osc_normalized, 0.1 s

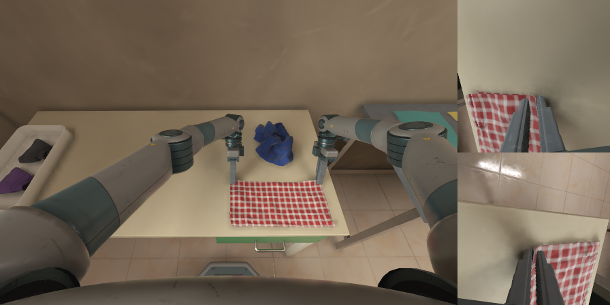R 535 -403 821, -55 0 -84, -84 0 55, 7. L 538 -19 820, -55 0 -84, 84 -1 -55, 12. Base. Head 0 55. Camera 130 -2 1622, 57 0 -82, 0 -100 0

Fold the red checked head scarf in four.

[0.001, 0.000, 0.008, 0.000, 0.000, 0.000, 0.78, -0.001, 0.000, 0.008, 0.000, 0.000, 0.000, 0.78, 0.000, 0.000, 0.000, 0.000, 0.000]
